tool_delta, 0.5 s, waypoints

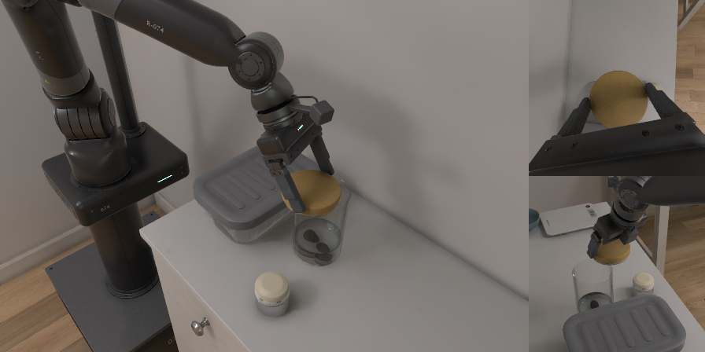R 81 446 513, 41 87 -25, -52 0 -85, 98. Camera 664, 0 64 77, 100 0 0

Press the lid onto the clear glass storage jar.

R493446516500500500491
